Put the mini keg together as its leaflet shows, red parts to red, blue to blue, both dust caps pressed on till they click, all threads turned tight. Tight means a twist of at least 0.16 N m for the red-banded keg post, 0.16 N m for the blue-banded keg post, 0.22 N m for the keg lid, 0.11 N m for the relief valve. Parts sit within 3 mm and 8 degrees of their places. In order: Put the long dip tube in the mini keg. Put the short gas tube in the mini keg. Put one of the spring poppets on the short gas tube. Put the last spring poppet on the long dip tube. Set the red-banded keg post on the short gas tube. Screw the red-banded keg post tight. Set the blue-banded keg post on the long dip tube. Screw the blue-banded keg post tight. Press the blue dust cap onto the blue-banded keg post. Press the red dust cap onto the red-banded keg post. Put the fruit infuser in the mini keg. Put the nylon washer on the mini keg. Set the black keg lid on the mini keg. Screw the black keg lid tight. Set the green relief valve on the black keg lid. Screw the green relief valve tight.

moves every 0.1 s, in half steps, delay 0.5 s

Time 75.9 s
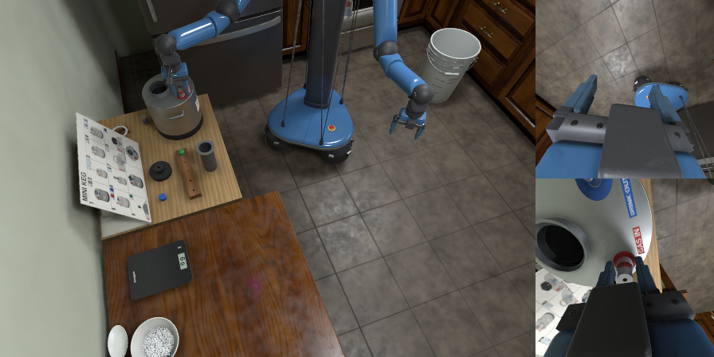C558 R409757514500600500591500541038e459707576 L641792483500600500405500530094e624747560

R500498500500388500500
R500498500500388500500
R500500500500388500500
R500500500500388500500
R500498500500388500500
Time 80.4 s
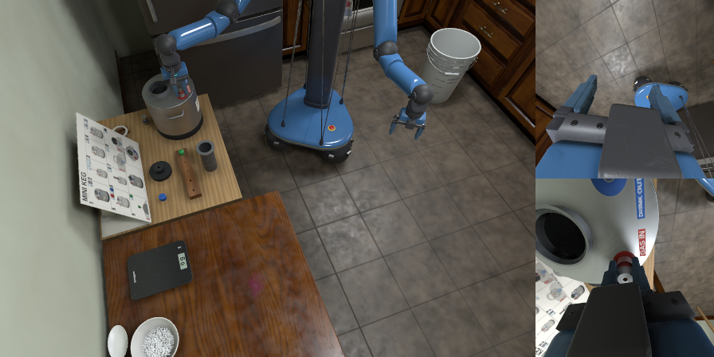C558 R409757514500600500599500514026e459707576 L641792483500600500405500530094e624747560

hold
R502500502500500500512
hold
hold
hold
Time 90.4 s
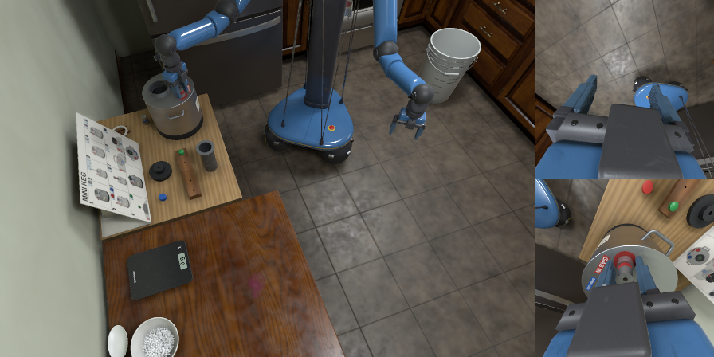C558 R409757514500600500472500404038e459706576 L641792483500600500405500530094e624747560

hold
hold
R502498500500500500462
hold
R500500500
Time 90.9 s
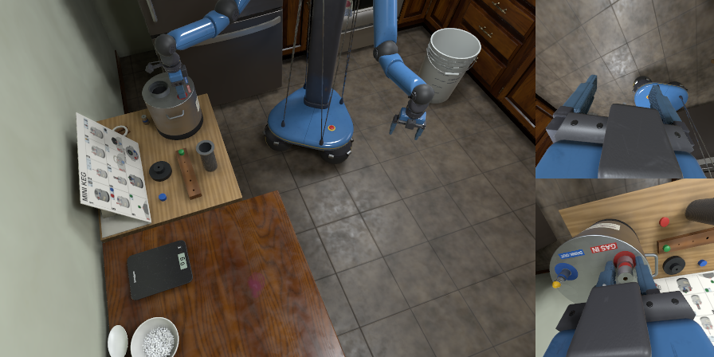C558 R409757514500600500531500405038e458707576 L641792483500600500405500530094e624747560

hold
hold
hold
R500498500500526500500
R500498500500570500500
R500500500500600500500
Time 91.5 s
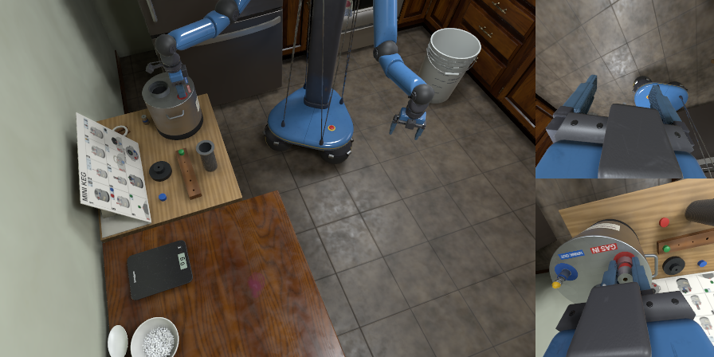C558 R409757514500600500531500405026e458706576 L641792483500600500405500530094e624747560

R500500502502610500500
R500500502502610500500
R500500502502610500500
R500500502502610500500
R500500502502610500500
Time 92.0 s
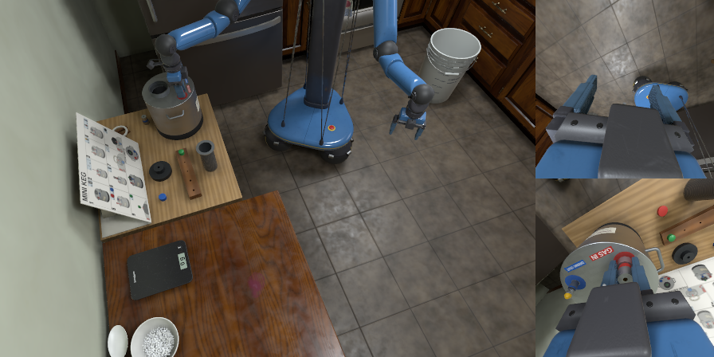C558 R409757514500600500486500401026e459707576 L641792483500600500405500530094e624747560

R500500502502612500500
R500500502502612500500
R500500502502610498500
R502500502500610498500
R502500502500610500500
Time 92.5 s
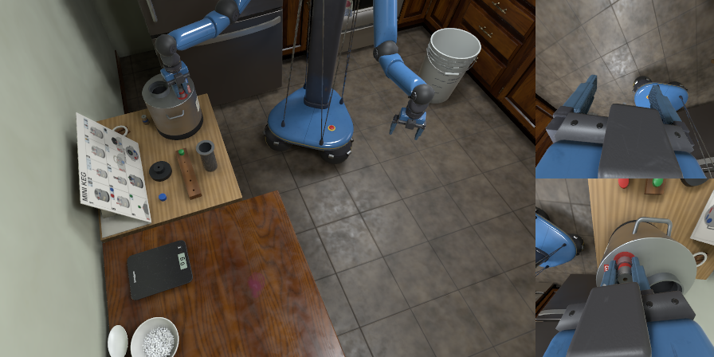C558 R409757514500600500407500463026e459707576 L641792483500600500405500530094e624747560

R502500502500610498500
R502500502500610498500
R502500502500610500500
R502500502500612500500
R502500502500612498500
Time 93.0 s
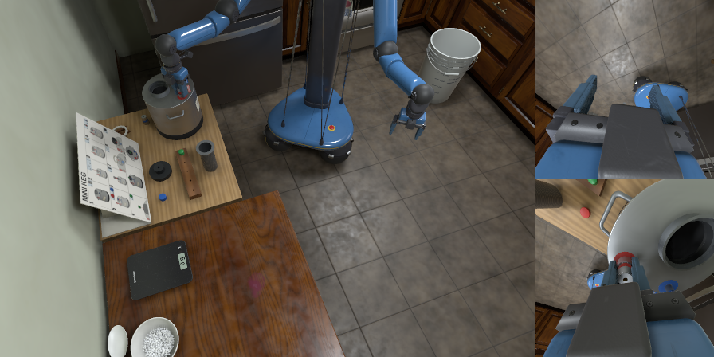C558 R408757514500600500422500563026e459707576 L641792483500600500405500530094e624747560

R502500502500610498500
R502500500500610500500
R502500500500610500500
R502500500500610498500
R502500500500610500500
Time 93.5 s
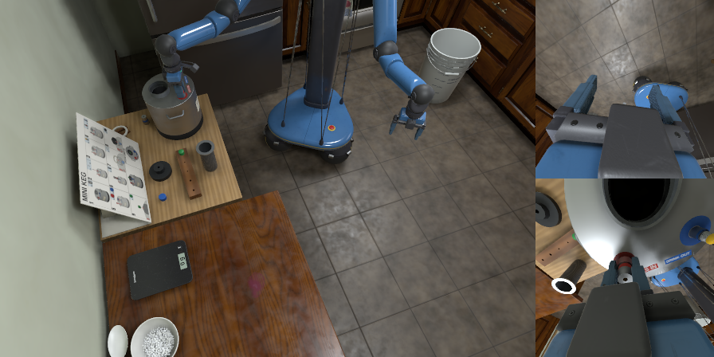C558 R408757514500600500517500599026e458707576 L641792483500600500405500530094e624747560

R502500500500610500500
R502500500500610500500
R500500500500612500500
R500498500500586500500
R500498500500540500500
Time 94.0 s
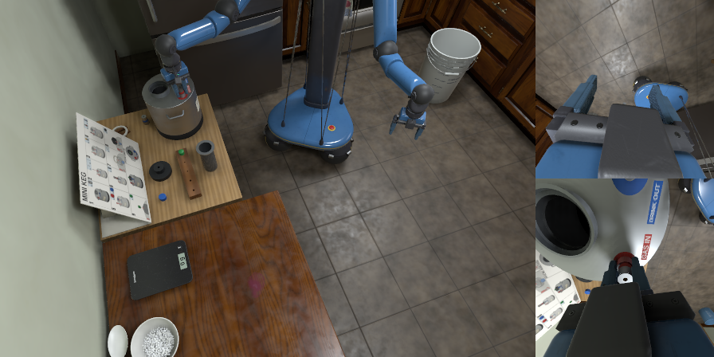C558 R409757514500600500594500534026e459707576 L641792483500600500405500530094e624747560

hold
hold
R500498500500500500512
hold
hold
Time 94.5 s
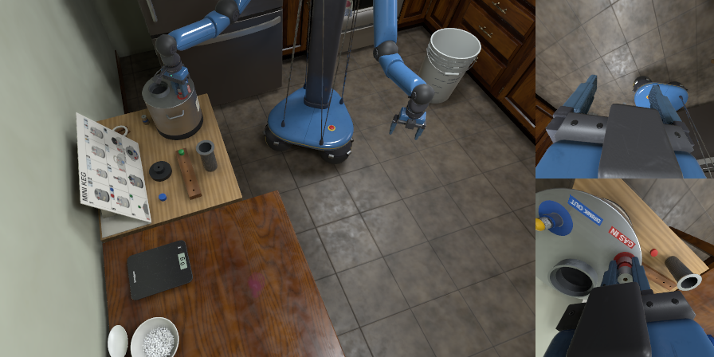C558 R409757514500600500589500455026e459707576 L641792483500600500405500530094e624747560

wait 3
R500500500500492500500
R500500500500454500500
R500500502500412500500
R502500502500394500500
R502500500500390500500
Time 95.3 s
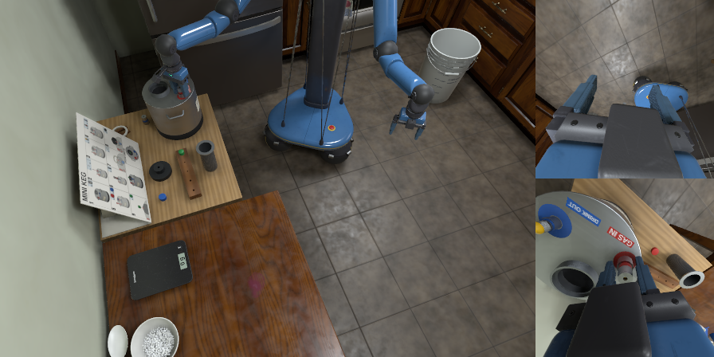C558 R409757514500600500589500455038e459707576 L641792483500600500405500530094e624747560

R500500500500390500500
R500498500500390500500
R500498500500390498500
R500500500500388498500
R500500502500390500500
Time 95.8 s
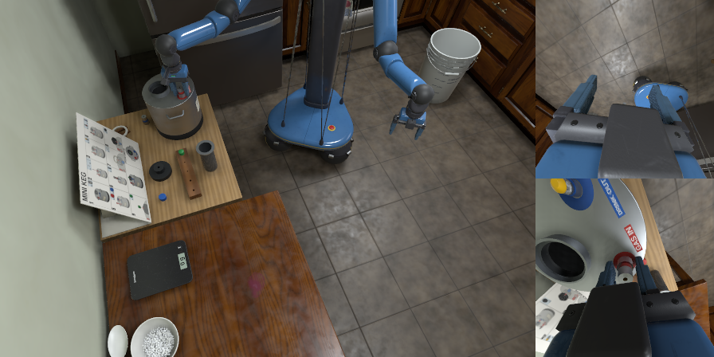C558 R409757514500600500598500520038e459707576 L641792483500600500405500530094e624747560

R500500502500390500500
R500500500500390500500
R500498500498390500500
R502500502500390500500
R500500502500390500500
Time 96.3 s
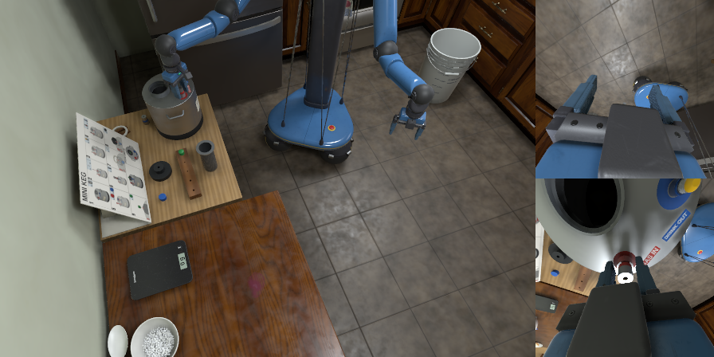C558 R409757514500600500531500595038e458706576 L641792483500600500405500530094e624747560

R500498500500388500500
R500498500500388500500
R500498500500390500500
R500498500500390500500
R500500500500390500500
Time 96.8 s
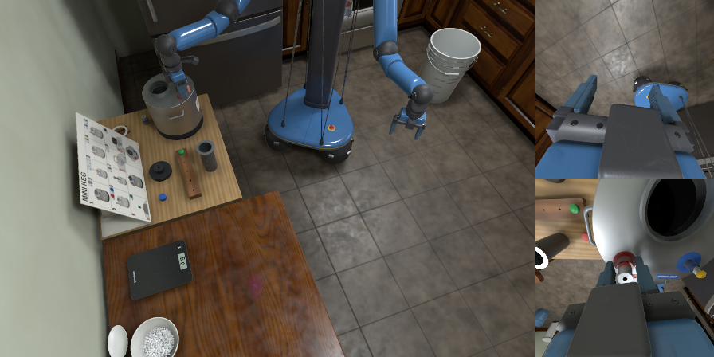C558 R409758514500600500433500574038e459707576 L641792483500600500405500530094e624747560

R500500500500390500500
R500498500500390500500
R502500502500390500500
R502500502500390500500
R500500500500390500500
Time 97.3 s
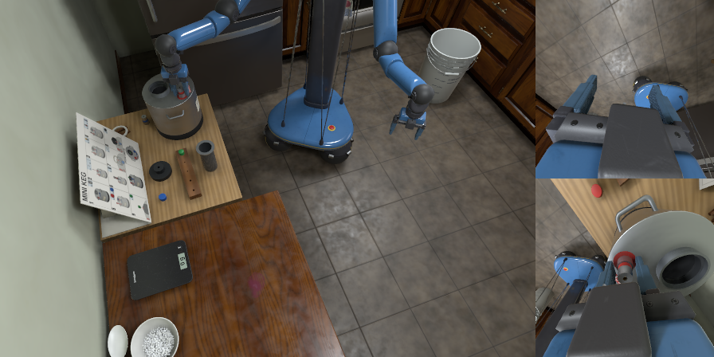C558 R409757514500600500403500477038e459706576 L641792483500600500405500530094e624747560

R498498500500390500500
R500498500500398500500
R500500500498436500500
R500500500500478500500
R500500502500496500500
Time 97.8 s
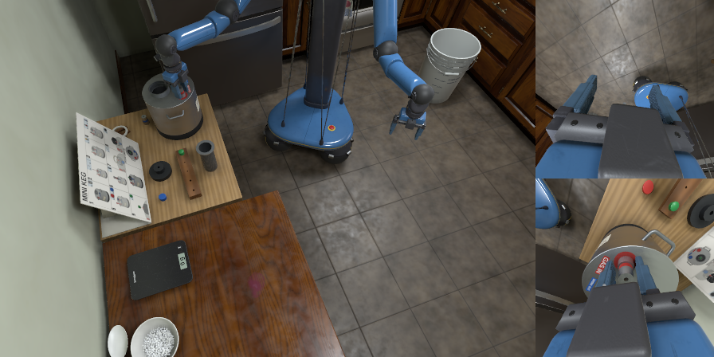C558 R409757514500600500472500404038e459707576 L641792483500600500405500530094e624747560

hold
hold
R500498500500502500494
hold
R500498500500500500500
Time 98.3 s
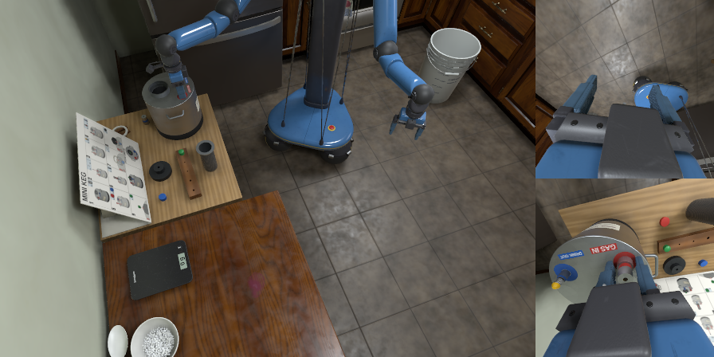C558 R409757514500600500531500405038e459707576 L641792483500600500405500530094e624747560

hold
R500500500500500500494
hold
R500500502500500500494
hold
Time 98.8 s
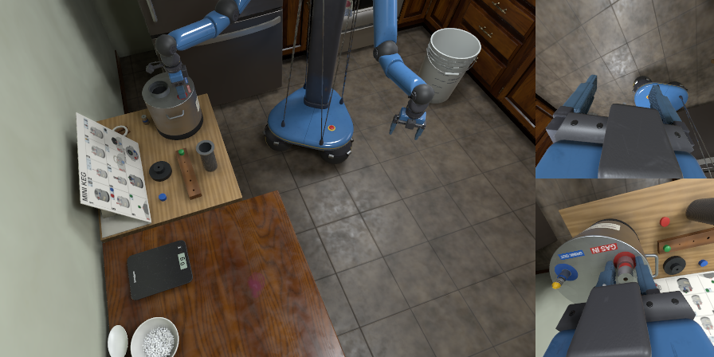C558 R409757514500600500531500405033e459707576 L641792483500600500405500530094e624747560

R500500500500508500494
R500500500500546500500
R500500500500586500500
R500500502500602500500
R500500502500606500500
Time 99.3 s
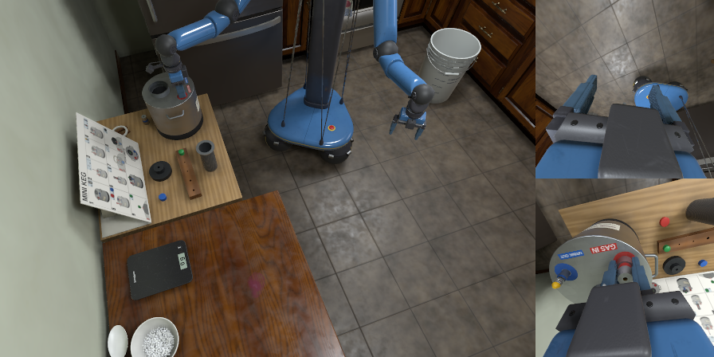C558 R409757514500600500531500405026e459707576 L641792483500600500405500530094e624747560

R500500502500608500500
R500500502500608500500
R500500502500606500500
R500500502500606500500
R500500502500608500500
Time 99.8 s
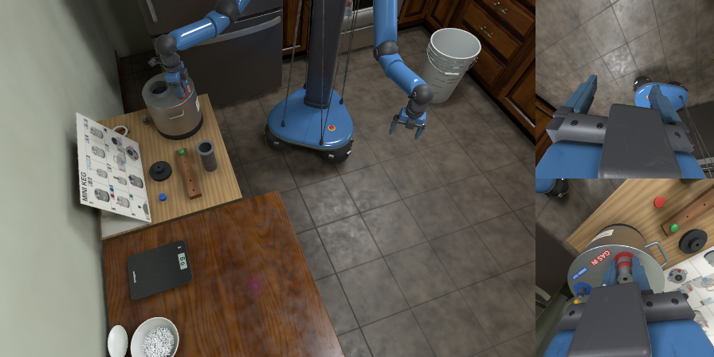C558 R409757514500600500468500405026e459707576 L641792483500600500405500530094e624747560

R500500502500608500500
R502500502500608500500
R502500502500608500500
R502500502500606498500
R502500502500606498500
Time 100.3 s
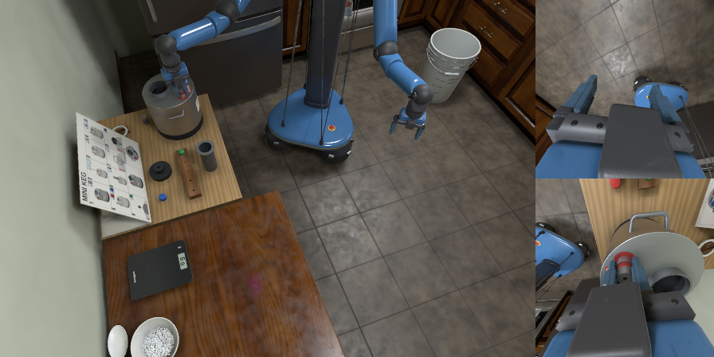C558 R409757514500600500402500478026e459707576 L641792483500600500405500530094e624747560

R502500502500608500500
R502500502500608500500
R502500502500606498500
R502500502500606498500
R502500502500608500500
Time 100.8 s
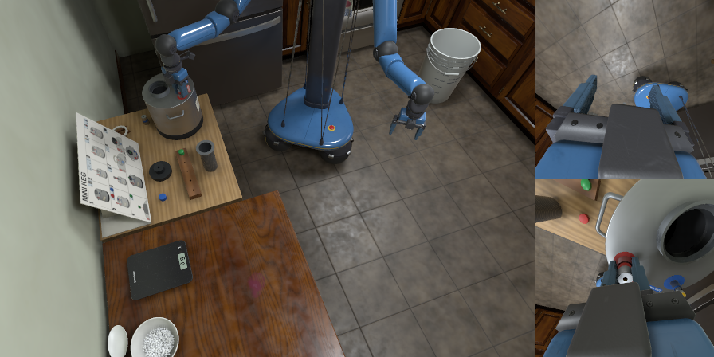C558 R409757514500600500431500572026e459707576 L641792483500600500405500530094e624747560

R502500502500606500500
R502500500500598498500
R502500500500588498500
R502500502500574500500
R500500502500560500500
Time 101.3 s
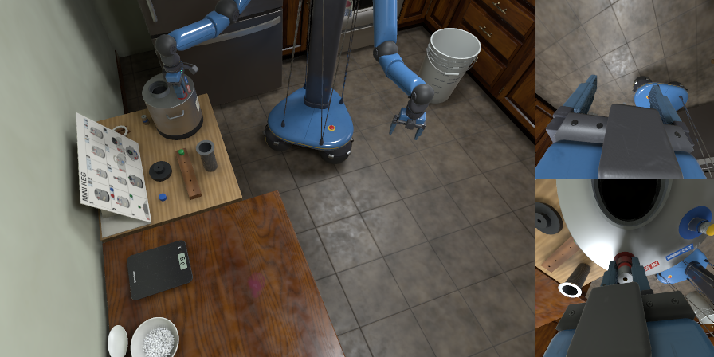C558 R409758514500600500526500597026e459707576 L641792483500600500405500530094e624747560

R502500500500546498500
R502500500500536500500
R500500502500528500500
R500500502500520498500
hold
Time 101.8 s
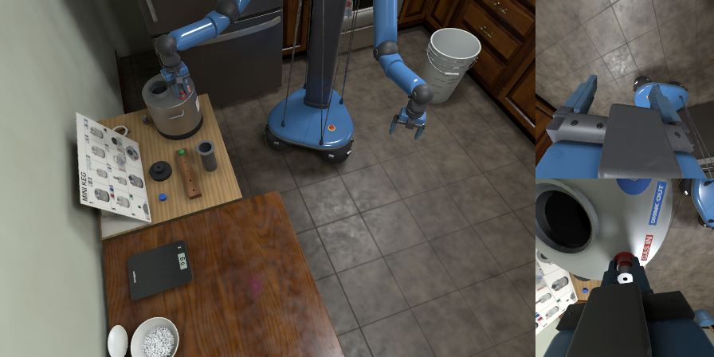C558 R409758514500600500588500547026e459707576 L641792483500600500405500530094e624747560

R502500500500506500504
hold
hold
hold
hold
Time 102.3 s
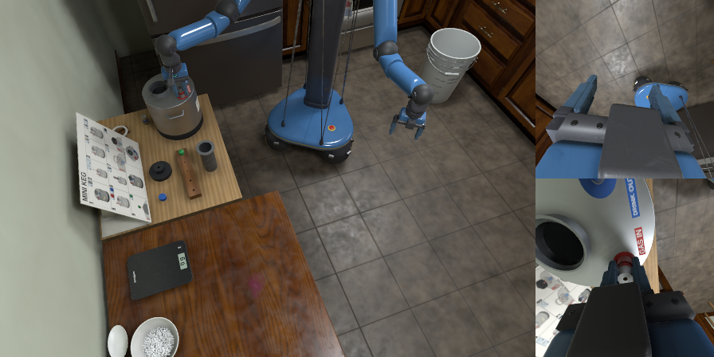C558 R409758514500600500597500523027e458706576 L641792483500600500405500530094e624747560

hold
R500500502500502500514
hold
R500498500
hold
R500488500
R500472500
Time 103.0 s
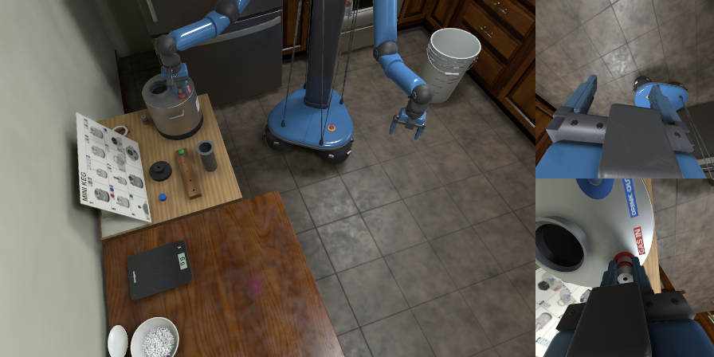C558 R409758514500600500598500522034e459707576 L641792483500600500405500530094e624747560

R500460500
R500458502
R500456502
R500452500
R497452495
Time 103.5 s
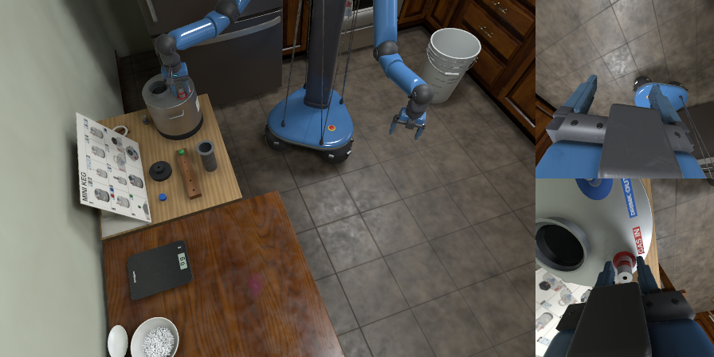C558 R409755514500600500598500521041e458706576 L641792483500600500405500530094e624747560

R493458491
R497470493
R503482505
R506492511
hold
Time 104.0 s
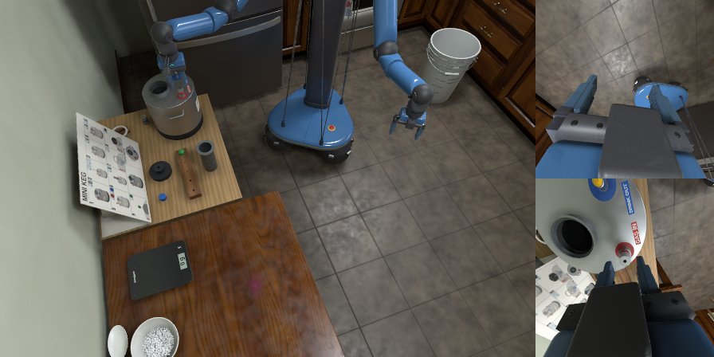C558 R408742514500600499598500521041e457702575 L641792483500600500405500530094e624747560

hold
hold
hold
hold
B501499500
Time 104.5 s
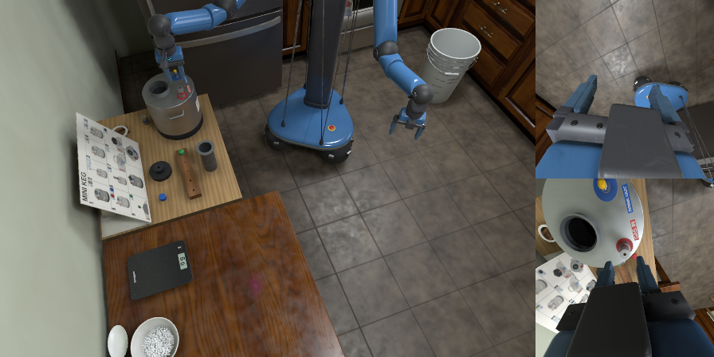C558 R409738514500600500598500521041e457701574 L641792483500600500405500530094e624747560

B504496500
B509493500
B514489500
B518485500
B521481500
B524479500
B527477500
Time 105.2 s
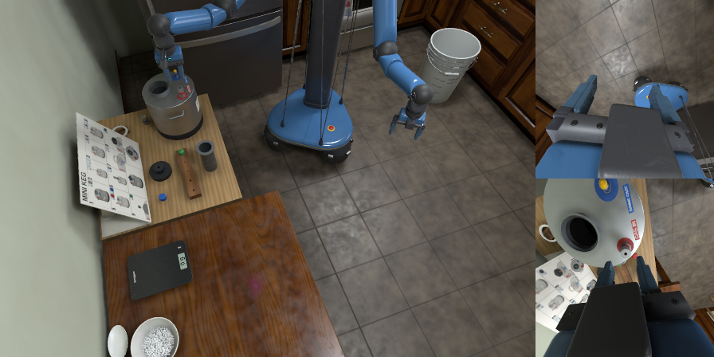C558 R407737513500600499598500521041e455701573 L640792482500600500405500530094e622747559

B529476501
B530474501
B531474500
B531474500
B530474500
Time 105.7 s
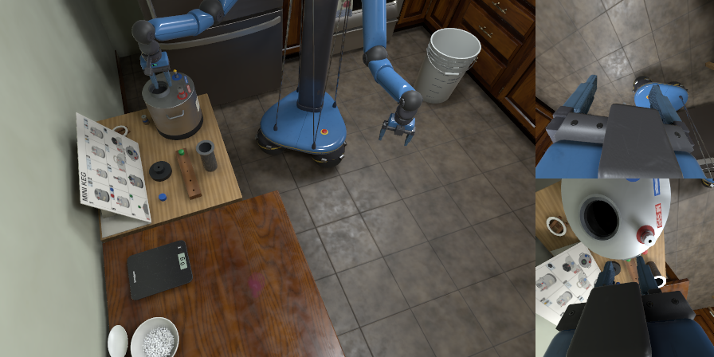C558 R393738505500600500598500521041e441701564 L626792474500600500405500530094e609747550

B528475500
B526477500
B524480500
B521482500
B517486500
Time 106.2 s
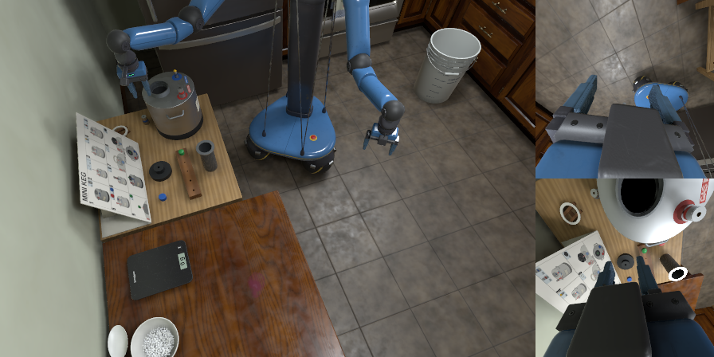C558 R374738492500600500598500522041e422701552 L607792462500600500405500530094e590747539

B513489501
B508493500
B504497500
hold
hold
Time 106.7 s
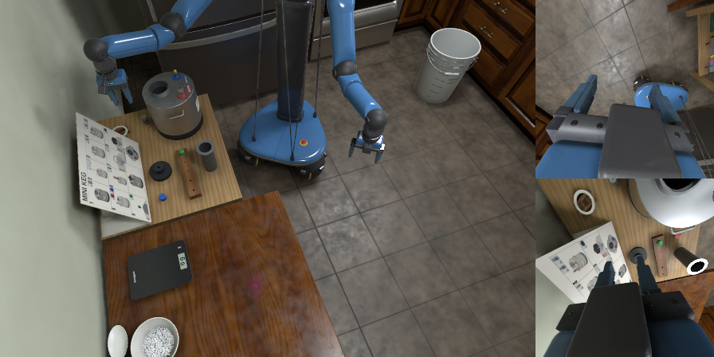C558 R360738483500600500598500522041e408700544 L593792453500600500405500530094e576747530

hold
hold
R498502500
hold
hold
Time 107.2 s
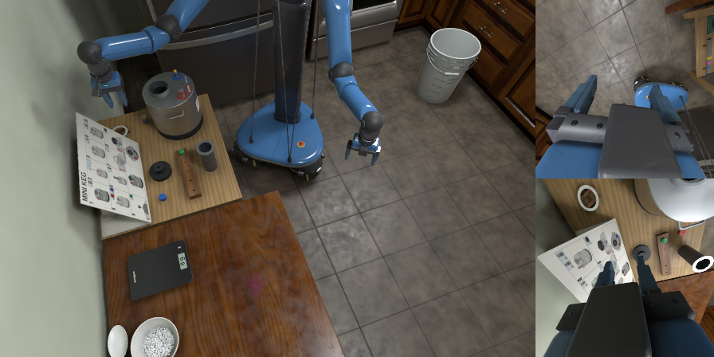C558 R358738482500600500598500522041e406700542 L591792452500600500405500530094e574747528

hold
R497518510495494493500
R491542519490486484500
R486562530486480482500
R480572540484478482500
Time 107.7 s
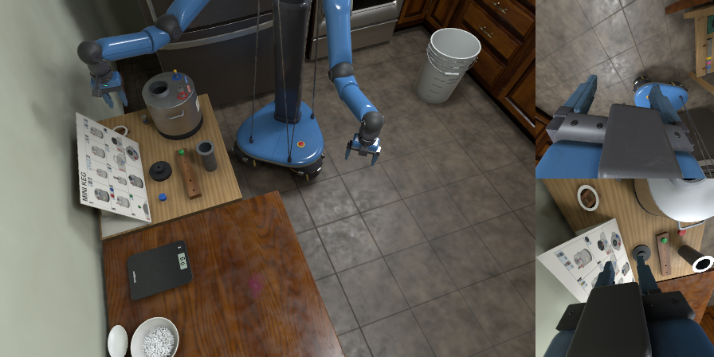C558 R358738482500600500598500522041e406701542 L591792451500600500405500530094e574747528

R479580549484480484500
R478580557484482486500
R479580562485482490500
R478578566485482494500
R480576568486484498500
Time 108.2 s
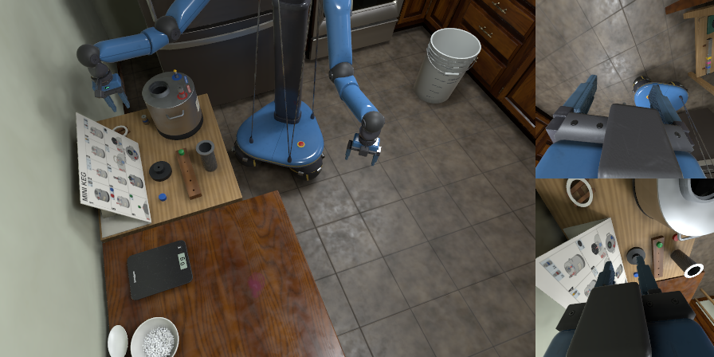C558 R355751488513599492593490535041e402707549 L591792451500600500405500530094e574747528

R484576570486484500500
R494576568486482500500
R505572565486480502500
R516564555487478504500
R522554542489480505500
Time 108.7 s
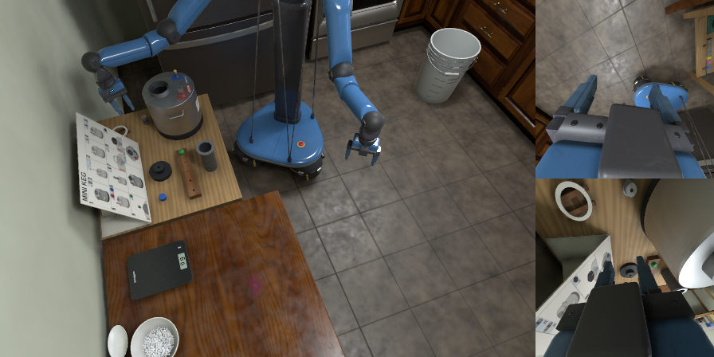C558 R349773505524595481585489552041e399720564 L591792451500600500405500530094e574747528

R521544525493486503500
R516536514498492502500
R507520507500496502500
R502506502
hold
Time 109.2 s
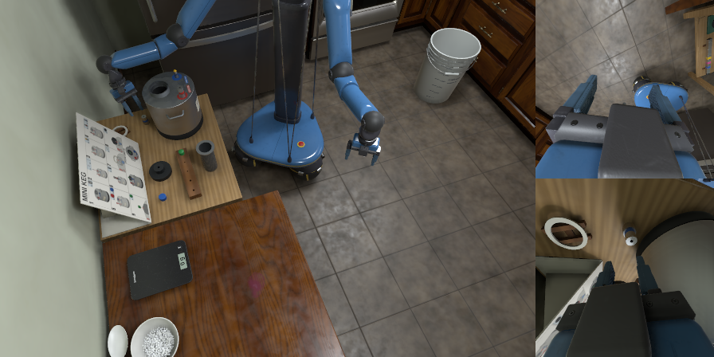C558 R351792521527593474573498568041e404735576 L591792452500600500405500530094e574747528

hold
R500510500
R500524500
R500532500
R500532500498500500500
R500526500
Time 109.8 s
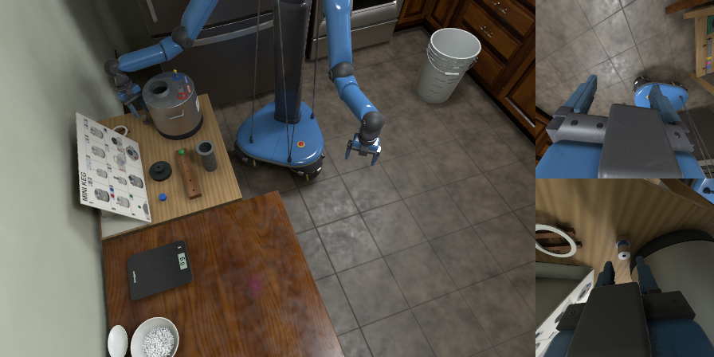C558 R353797523526593474570500571041e406737578 L591792451500600500405500530094e574747528

R500520502
R502510502
hold
R500500500
hold
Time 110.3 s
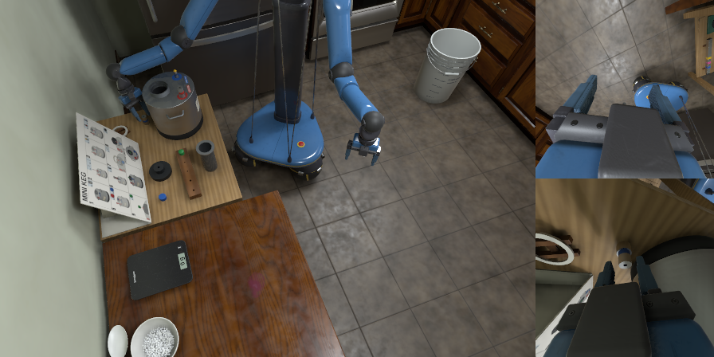C558 R353804523527593473570500571041e405736578 L591792451500600500405500530094e574747528

hold
R500500500500500500460
hold
hold
R500498500
hold
